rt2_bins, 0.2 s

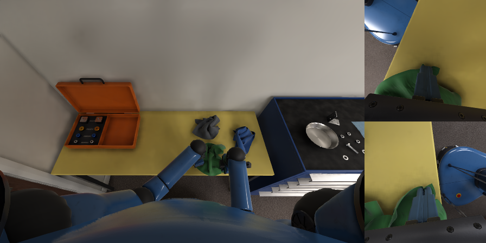R 337 -239 14, 0 0 -100, -100 0 0, 2. L 372 -74 15, 0 -1 -100, 95 32 0, 0. Base. Head 0 57. Camera 99 0 887, 54 0 -84, 0 -100 0

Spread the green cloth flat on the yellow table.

0 128 128 128 128 128 128 255 128 128 128 128 127 128 255 128 128 128 128 128
